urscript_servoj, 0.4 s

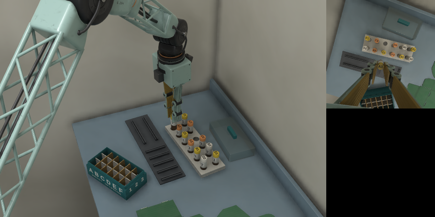R joints 51 46 85 -1 47 29, 594 -689 180, 1 -2 -100, -98 -19 0, 22. Torso joints 152. Base. Camera -511 -268 1165, 73 -25 -63, -35 -94 -3
servoj([0.8814, 0.8102, 1.4837, -0.0112, 0.8286, 0.5060])
rq_move(223)
set_torso([0.152])
set_base([0.000, 0.000, 0.0000])

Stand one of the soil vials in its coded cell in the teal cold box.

servoj([0.8042, 0.7191, 1.6952, 0.0008, 0.7268, 0.4643])
rq_move(228)
set_base([0.000, 0.000, -0.0002])
